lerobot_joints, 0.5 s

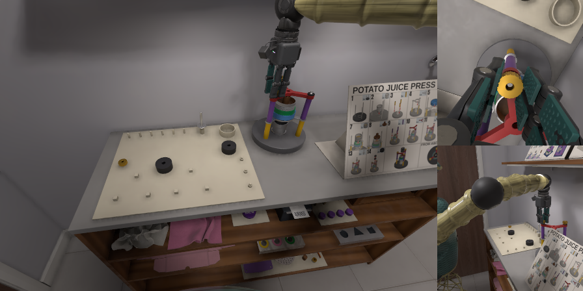R joints 133 42 58 98 -59 -86 125, 735 -219 234, -1 1 -100, 98 19 -1, 26. Torso joints 509. Base. Head -3 41. Camera 133 -4 526, 75 -4 -66, -5 -100 0
{"j1.pos": 132.9, "j2.pos": 41.8, "j3.pos": 58.2, "j4.pos": 98.0, "j5.pos": -59.2, "j6.pos": -86.1, "j7.pos": 125.4, "grip.pos": 23, "t1.pos": 509.5, "forward.pos": 0.0, "left.pos": 0.0, "turn_left.pos": 0.0, "pan.pos": -2.8, "tilt.pos": 41.2}

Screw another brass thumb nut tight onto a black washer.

{"j1.pos": 136.6, "j2.pos": 39.7, "j3.pos": 52.6, "j4.pos": 97.9, "j5.pos": -56.4, "j6.pos": -83.2, "j7.pos": 161.2, "grip.pos": 35, "t1.pos": 509.5, "forward.pos": 0.0, "left.pos": 0.1, "turn_left.pos": 0.0, "pan.pos": -2.8, "tilt.pos": 41.1}
